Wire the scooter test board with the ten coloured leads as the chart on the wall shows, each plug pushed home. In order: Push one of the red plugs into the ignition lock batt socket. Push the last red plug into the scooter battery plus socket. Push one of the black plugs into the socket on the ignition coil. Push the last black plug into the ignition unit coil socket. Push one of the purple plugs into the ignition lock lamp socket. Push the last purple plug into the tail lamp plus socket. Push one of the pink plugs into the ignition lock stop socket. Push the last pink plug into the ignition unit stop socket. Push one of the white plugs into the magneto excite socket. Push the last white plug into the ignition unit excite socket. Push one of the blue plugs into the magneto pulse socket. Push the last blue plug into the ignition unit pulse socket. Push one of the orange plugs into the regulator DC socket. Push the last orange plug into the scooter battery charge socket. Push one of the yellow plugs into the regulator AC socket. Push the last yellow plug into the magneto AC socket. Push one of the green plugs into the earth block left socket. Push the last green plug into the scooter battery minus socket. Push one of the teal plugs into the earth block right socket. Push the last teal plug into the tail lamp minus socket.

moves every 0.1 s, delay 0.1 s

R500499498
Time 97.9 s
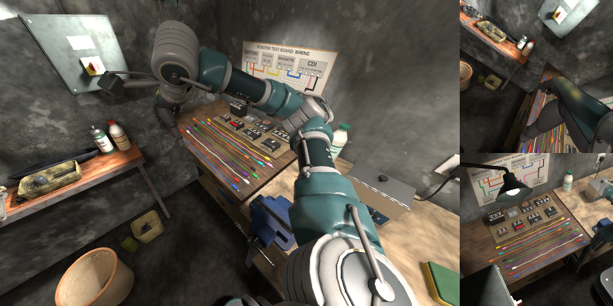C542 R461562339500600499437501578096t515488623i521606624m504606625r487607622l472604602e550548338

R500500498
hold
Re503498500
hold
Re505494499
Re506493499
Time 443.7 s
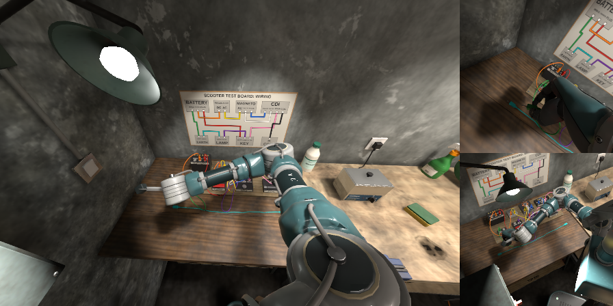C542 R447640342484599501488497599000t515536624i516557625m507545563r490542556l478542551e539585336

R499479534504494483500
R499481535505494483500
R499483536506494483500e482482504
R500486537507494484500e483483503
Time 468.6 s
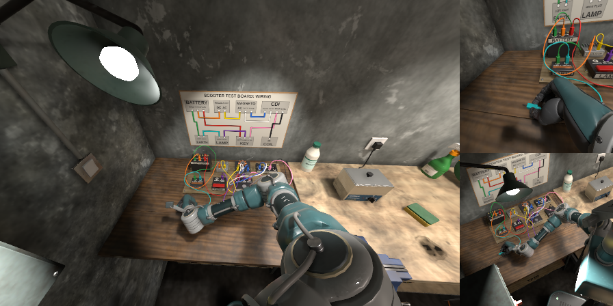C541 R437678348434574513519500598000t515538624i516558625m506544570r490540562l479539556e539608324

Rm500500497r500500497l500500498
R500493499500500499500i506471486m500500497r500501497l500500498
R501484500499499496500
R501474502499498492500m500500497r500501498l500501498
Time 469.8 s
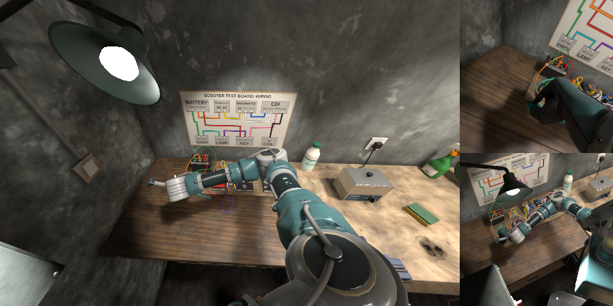C542 R446652355481598503506498600000t515538624i516558626m507545563r490543556l478542551e535587335

R517483516501496482500
R519485517502496482500
R519487517502495481500
R519490517502495481500
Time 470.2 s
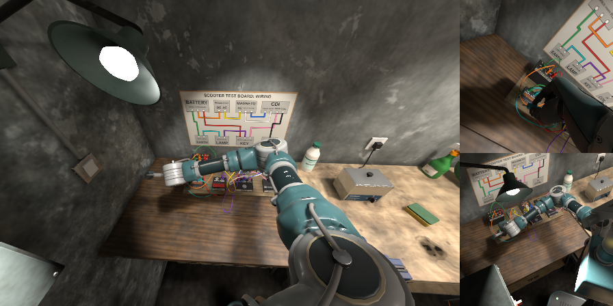C542 R455646363508600505498496600000t515538624i516558626m507545563r490543556l478542551e534581337

R519492517503496481500e494488503
R520494517504495482500e494488503
R520496517505495482500
R521498518505495482500
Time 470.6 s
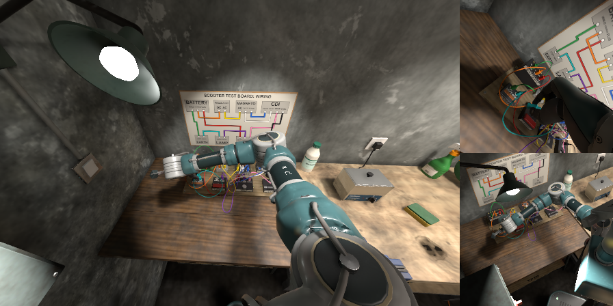C542 R465643371534594511489493599000t515538624i516558626m507545563r490543556l478542551e532576338

R520500518505495482500
R520502517505495482500
R520504516506495482500
R520507516506494483500
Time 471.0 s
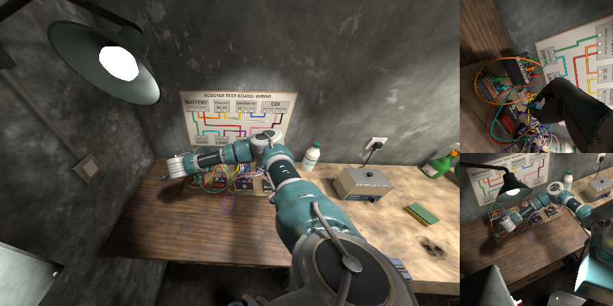C542 R474643380556580520479490597000t515538624i516558626m507545563r490543556l478542551e531575338

R519513515506494483500e493503499
R516519512505496486500e492506498
R511523508503498493500e495511497
R507519504e497509498
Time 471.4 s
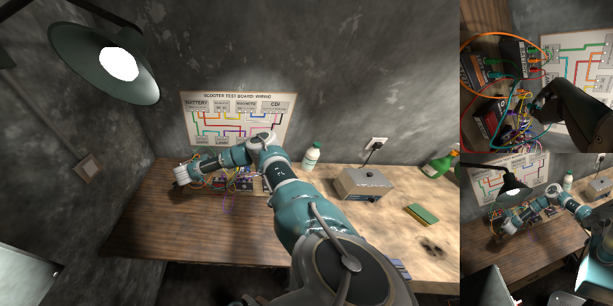C542 R481651386568567529471489595000t515538624i516558626m507545563r490543556l478542551e528578338

R503509501e500504499
hold
hold
R500499498
hold
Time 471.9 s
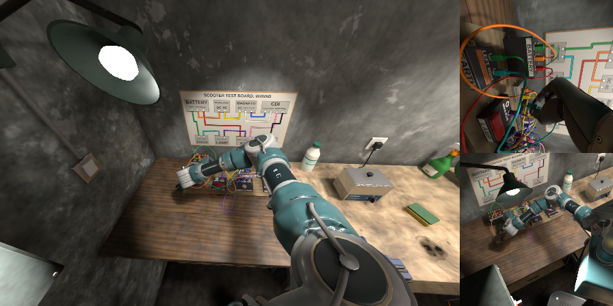C542 R482653386568567529471488595000t515538624i516558626m507545563r490543556l478542551e528579338

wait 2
R500500498
hold
R500499498
hold
R500500499
R500506499498500500500
R500514499496500500500
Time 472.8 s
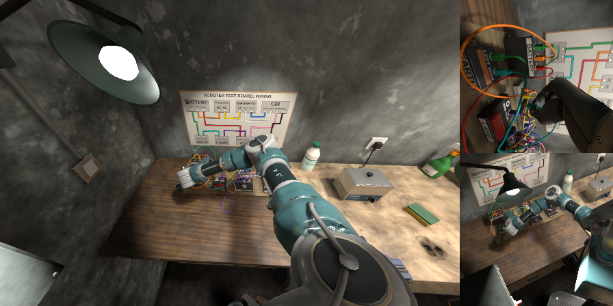C542 R482653386568567529471488595000t515538624i516558626m507545563r490543556l478542551e528579338

R500518500495500500500
R500518499495500500500
R500513499
R500508499
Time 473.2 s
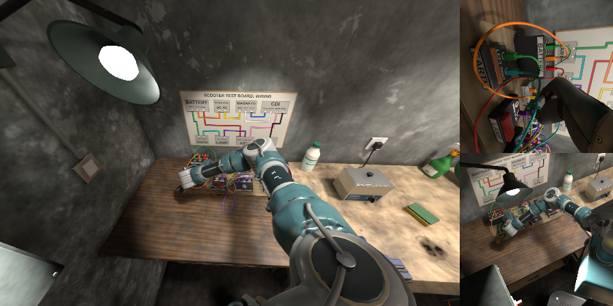C542 R482661386568569524471496596000t515538624i516558626m507545563r490543556l478542551e526583336

R500505499
R500505498
hold
hold
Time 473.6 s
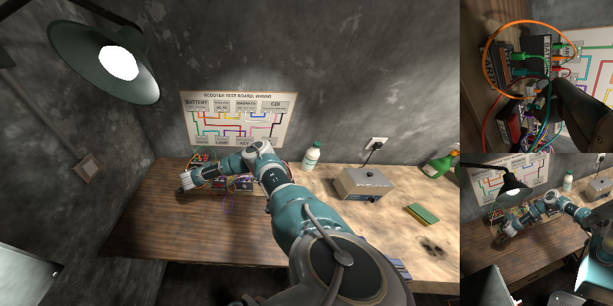C542 R482664386568569524471495596000t515538624i516558626m507545563r490543556l478542551e526584336

hold
hold
R500504499t504533483i507466482
R501509498t504534482i507465481
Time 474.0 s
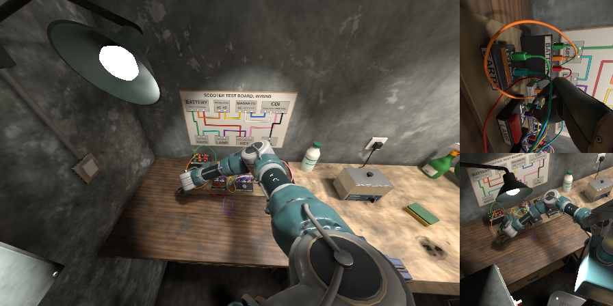C542 R482664386568569524471495596000t515538624i516558626m507545563r490543556l478542551e525585336

R502512497t505534482
R503512496
R505515494i507464480
R506516495e497505498
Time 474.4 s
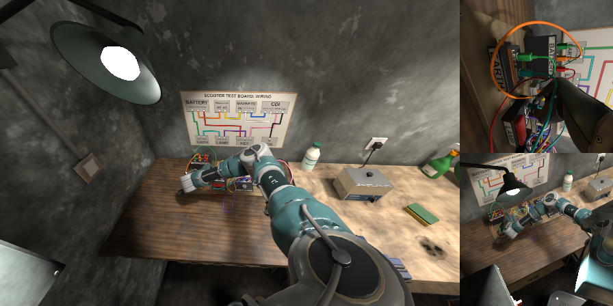C541 R482668387568569525471494595000t512540623i516559626m507545563r490543556l478542551e525587336

R505513495498500499500e498503498
R505512496
hold
hold
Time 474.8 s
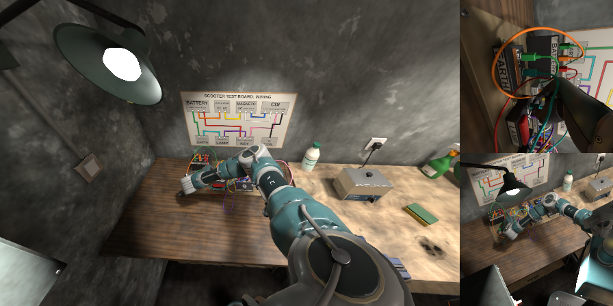C541 R482669387568569525471494595000t510541622i515560626m507545563r490543556l478542551e524587336

R503504498499500500500t509531484i508463480
R499497498500499500500t508523490i506471486m500500502r500499502l500499501
R494490496t505506498i502487495m500499504r500497506l501499503
R490480494t504494501i500499499m500499509r500498508l501498507
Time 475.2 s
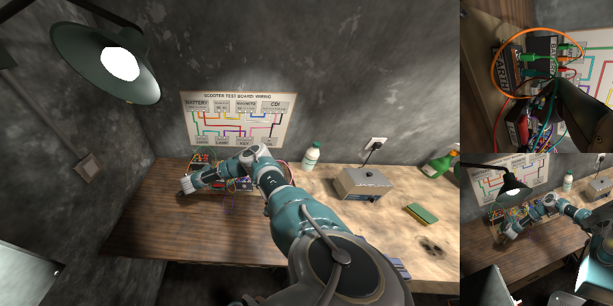C542 R481667385568569526470494595000t512539623i515560626m507545564r490542558l478541552e524586335

R487464493500500501500t503493501i500501499m500499505r500499507l500499504
R488451492499501502500t501494501e505475508
R495447495498502504500t500497501m500500502r500500502l500500502e513472508
R500446498497502506500i500501501e519473507
